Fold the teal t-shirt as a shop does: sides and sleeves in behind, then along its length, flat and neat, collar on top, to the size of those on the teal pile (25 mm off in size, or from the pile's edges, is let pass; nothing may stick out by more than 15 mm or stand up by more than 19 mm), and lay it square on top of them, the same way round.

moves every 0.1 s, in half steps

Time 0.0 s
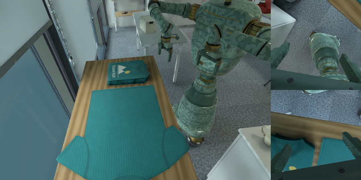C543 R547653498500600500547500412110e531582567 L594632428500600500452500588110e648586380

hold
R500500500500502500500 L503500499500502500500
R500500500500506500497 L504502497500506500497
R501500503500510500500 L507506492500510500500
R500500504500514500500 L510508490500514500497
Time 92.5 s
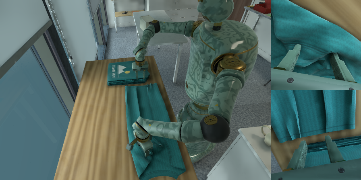C543 R502682476500600499401500487039e533611540 L504703345500600500450500586064e564615320

L488500493
hold
hold
hold
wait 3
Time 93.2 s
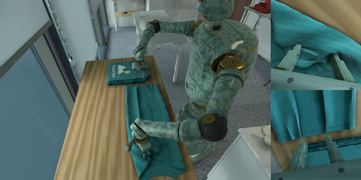C543 R502682476500600499401500487039e533611540 L502703344500600500450500586064e563615321

hold
L501482498
L501466498
L502452501
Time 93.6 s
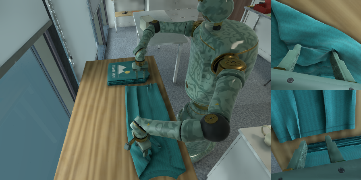C543 R502682476500600499401500487039e533611540 L503699344500600500450500586064e564614320

L506448506
L507464504500504500500
L507486504500508500500
L510496506500516500500
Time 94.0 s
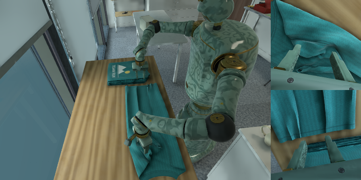C543 R502682476500600499401500487039e533611540 L504692345500600500453500588064e566611319

L514498508500522500497
L520496509501528498500
L522496510501534498497
L524496511500538500500
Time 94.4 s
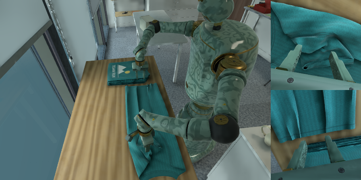C543 R502682476500600499401500487039e533611540 L508692347500600500474500597060e569611317

L525496512500538500500
L527496513500538500500
L527496513500540500497
L527496513500540500500
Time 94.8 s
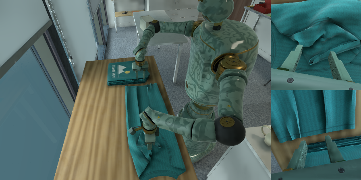C543 R502682476500600499401500487039e533611540 L513691349500600500499500600057e573611316

L527494513501540498500
L525494512501540498500
L525496512500538500497
L526496515500538500500
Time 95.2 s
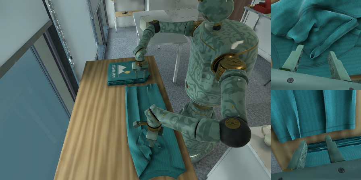C543 R502682476500600499401500487039e533611540 L519690352500600500531501595054e576611314

L527496513500540500500
L525496512501540498500
L525496512501540498497
L525494512500538500500
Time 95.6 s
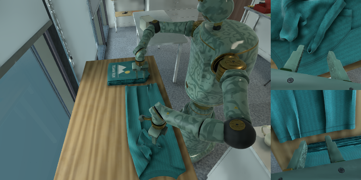C543 R502682476500600499401500487039e533611540 L524690354500600500558500582051e579611313

L524496511500534500500
L519496511500530500500
L516498509500524500500
L513498505500518500500
